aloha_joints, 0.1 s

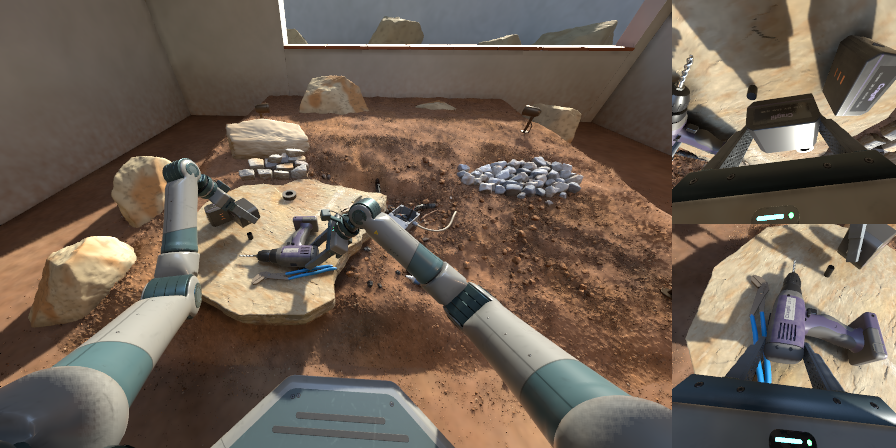R joints 48 11 -50 91 -117 79 -35, 617 112 235, 5 62 -78, 100 1 7, 67. L joints 46 20 6 74 35 -102 137, 777 384 277, 39 -31 -86, 63 78 0, 106. Torso joints 86. Camera 138 5 818, 74 4 -67, 5 -100 0
[0.810, 0.354, 0.105, 1.299, 0.608, -1.776, 2.395, 0.82, 0.837, 0.188, -0.870, 1.580, -2.034, 1.382, -0.611, 0.52, 0.086]

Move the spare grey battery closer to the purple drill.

[0.742, 0.450, 0.126, 1.341, 0.772, -1.853, 2.224, 0.75, 0.836, 0.190, -0.871, 1.584, -2.033, 1.379, -0.621, 0.45, 0.086]
